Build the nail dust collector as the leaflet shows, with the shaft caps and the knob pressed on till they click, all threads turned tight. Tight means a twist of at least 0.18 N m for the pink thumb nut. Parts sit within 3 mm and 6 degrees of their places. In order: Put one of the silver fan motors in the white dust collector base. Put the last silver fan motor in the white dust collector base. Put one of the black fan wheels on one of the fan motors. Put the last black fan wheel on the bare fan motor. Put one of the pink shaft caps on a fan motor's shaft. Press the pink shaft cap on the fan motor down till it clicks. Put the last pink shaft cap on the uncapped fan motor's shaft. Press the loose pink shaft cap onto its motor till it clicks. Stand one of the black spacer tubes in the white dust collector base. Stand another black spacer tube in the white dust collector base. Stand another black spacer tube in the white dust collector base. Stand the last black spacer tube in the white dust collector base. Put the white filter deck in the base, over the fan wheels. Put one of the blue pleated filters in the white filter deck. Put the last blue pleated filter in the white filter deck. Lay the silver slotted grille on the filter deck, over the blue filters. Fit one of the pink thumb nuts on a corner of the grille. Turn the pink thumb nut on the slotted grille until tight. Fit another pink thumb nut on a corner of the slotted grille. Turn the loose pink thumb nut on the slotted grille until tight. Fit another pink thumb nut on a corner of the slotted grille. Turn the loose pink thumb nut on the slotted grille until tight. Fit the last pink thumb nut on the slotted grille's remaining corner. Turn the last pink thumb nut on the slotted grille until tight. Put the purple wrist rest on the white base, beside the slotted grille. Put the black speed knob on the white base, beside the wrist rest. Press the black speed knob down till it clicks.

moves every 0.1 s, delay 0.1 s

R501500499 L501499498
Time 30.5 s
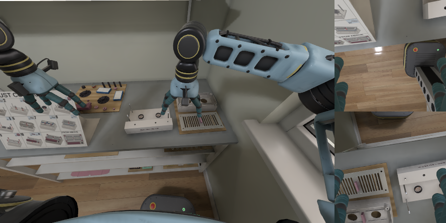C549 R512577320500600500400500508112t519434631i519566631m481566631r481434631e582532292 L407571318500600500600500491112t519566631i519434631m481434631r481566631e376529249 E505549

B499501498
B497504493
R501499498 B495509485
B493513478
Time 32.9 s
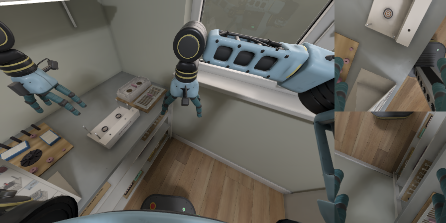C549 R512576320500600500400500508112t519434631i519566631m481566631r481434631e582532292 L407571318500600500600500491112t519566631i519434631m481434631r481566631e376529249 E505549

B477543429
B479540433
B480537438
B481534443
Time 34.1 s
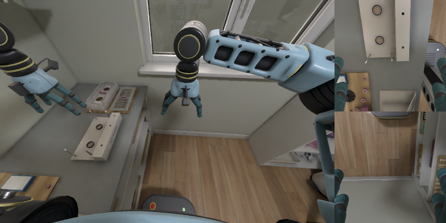C549 R512577320500600500400500508112t519434631i519566631m481566631r481434631e583532292 L407571318500600500600500491112t519566631i519434631m481434631r481566631e377529249 E505549

hold
hold
hold
hold
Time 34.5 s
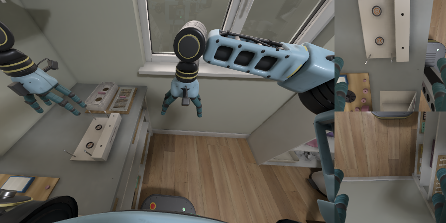C549 R512577320500600500400500508112t519434631i519566631m481566631r481434631e582532291 L407571318500600500600500492112t519566631i519434631m481434631r481566631e376529249 E505549

hold
hold
hold
E504500
E522500
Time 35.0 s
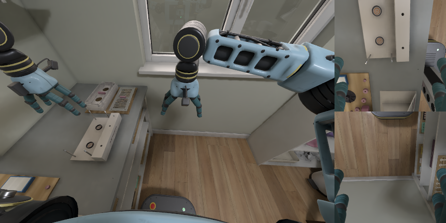C549 R512576320500600500400500508112t519434631i519566631m481566631r481434631e582532291 L407571318500600500600500491112t519566631i519434631m481434631r481566631e376529249 E505549

E551500
E585500
E615500
E636500
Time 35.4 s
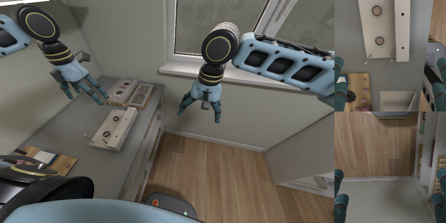C549 R538576312500600500407500538112t519434631i519566631m481566631r481434631e597532264 L437571341500600500593500462112t519566631i519434631m481434631r481566631e387529284 E522549

E646500
E645500
E632500
E607500
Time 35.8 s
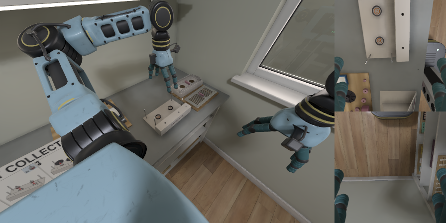C549 R574576280500600500441500581112t519434631i519566631m481566631r481434631e599532208 L503571357500600500559500419112t519566631i519434631m481434631r481566631e431529335 E553549

E574500
hold
hold
hold
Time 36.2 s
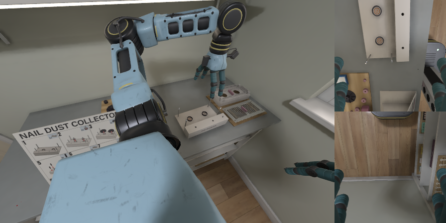C549 R586577253500600500469500595112t519434631i519566631m481566631r481434631e586532177 L543571349500600500531500405112t519566631i519434631m481434631r481566631e468529351 E572549

hold
hold
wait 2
L488505509e490503498
L476511520500499500500e479508496
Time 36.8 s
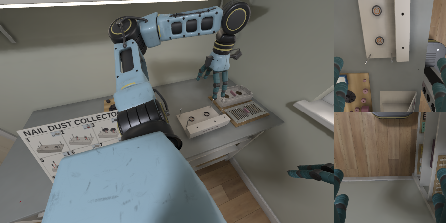C549 R586577253500600500470500595112t519434631i519566631m481566631r481434631e586532177 L543571350500600500530500405112t519566631i519434631m481434631r481566631e467530351 E572549

L464516532e466503489
L455520539500498500500e461492481
L450522543501497500500
L448523545501496500500
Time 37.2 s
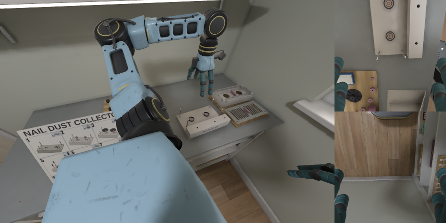C549 R586577253500600500470500595112t519434631i519566631m481566631r481434631e586532177 L533576360501600499531499405112t519566631i519434631m481434631r481566631e459530348 E572549

L448524546501496501500
L448524547501496501500
L448524548501496501500
L448524547501496501500
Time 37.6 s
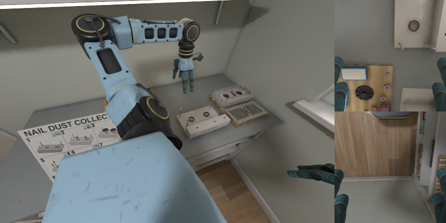C549 R586577253500600500470500595112t519434631i519566631m481566631r481434631e586532177 L515586377501600499536499407112t519566631i519434631m481434631r481566631e448526340 E572549

L446524545501496501500
L444523542502496501500
L441522539502496501500
L439520536
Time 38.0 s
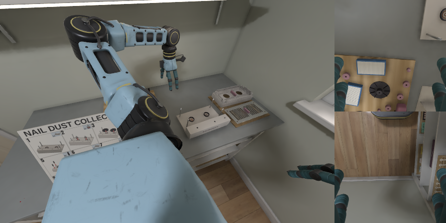C549 R586577253500600500470500595112t519434631i519566631m481566631r481434631e586532176 L497594392500600499540499408112t519566631i519434631m481434631r481566631e444527337 E572549

L436518531501497501500
L436515527501497501500
L442512521
L452509515501498501500
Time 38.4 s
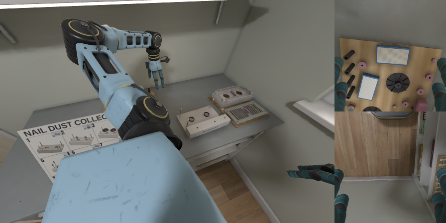C549 R586577253500600500470500595112t519434631i519566631m481566631r481434631e586532176 L480599401500600499543499410112t519566631i519434631m481434631r481566631e442528336 E572549

L469505509
hold
hold
L498499499501500500500
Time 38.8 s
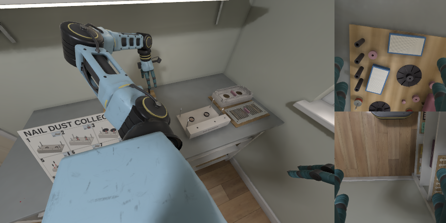C549 R586577253500600500470500595112t519434631i519566631m481566631r481434631e587532176 L470601404500600499544499410112t519566631i519434631m481434631r481566631e441529335 E572549

hold
hold
L493504500t500488500i500512500m500512500r500488500
L487510501500502500500
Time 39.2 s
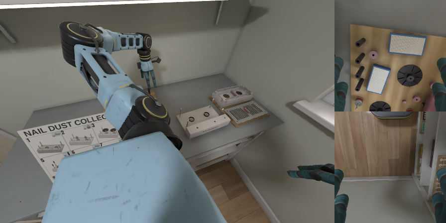C549 R586577253500600500470500595112t519434631i519566631m481566631r481434631e587532177 L470601404500600500544500410112t519566631i519434631m481434631r481566631e441529335 E572549

L481516502500506501500t500489500i500511500m500511500r500489500
L477518503499510502500t500489499i500510499m500510499r500490499
L476520503499513503500t500489500i500511500m500511500r500489500
L475521503499514503500t500489500i500511500m500511500r500489500
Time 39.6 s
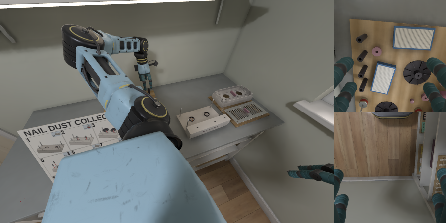C549 R586577253500600500470500595112t519434631i519566631m481566631r481434631e587532177 L464607405499600499537500407086t519550631i519448631m481448631r481552631e440531335 E572549

L476522503500515504500t500488500i500512500m500512500r500488500
L476522503500515504500t500488500i500511500m500511500r500489500
L476522502500515504500t500488500i500511500m500511500r500489500
L475521500500515503500t500489500i500512500m500512500r500488500
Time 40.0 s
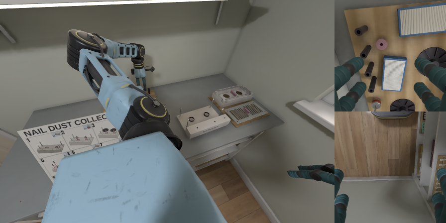C549 R586577253500600500470500595112t519434631i519566631m481566631r481434631e587532176 L456614407495600499521500402059t519536631i519461631m481461631r481539631e440534337 E572549

L472519499500515503500t500495500i500511500m500511500r500489500
L470515498500515503500t500495500i500505500m500505500r500495500
L468511498500515504500t500499500
L467507497500515504500t500495499i500505499m500505499r500495499
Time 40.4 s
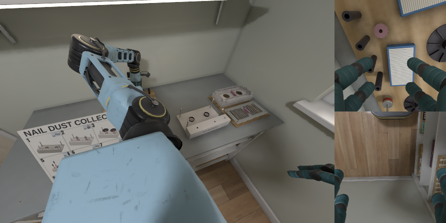C549 R586577253500600500470500595112t519434631i519566631m481566631r481434631e587532176 L447621407491600500504500400041t519528631i519471631m481471631r481529631e440537337 E572549

L467504497500515504500t500499500i500501500m500501500r500499500
L466502497501515504500t500496499i500507499m500507499r500493499
L466501498501516504500t500501500i500501500m500501500r500499500
L466501498501516503500
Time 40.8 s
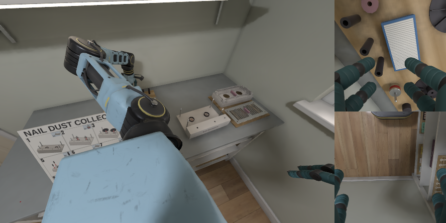C549 R586577253500600500470500595112t519434631i519566631m481566631r481434631e587532176 L436623407487599502486500401034t519525631i519474631m481474631r481526631e438538335 E572549

L466500498501515503500
L465500498501515503500
L466500499501515504500i500499500m500499500r500501500
L466500499501515504500
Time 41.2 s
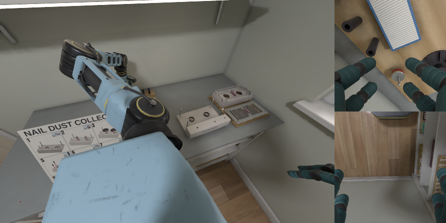C549 R586577253500600500470500595112t519434631i519566631m481566631r481434631e587532177 L424623407484599505469500405035t519526631i519474631m481474631r481526631e435539333 E572549

L468501499501514503500
L471503499501512503500
L476505499501509502500
L482506499
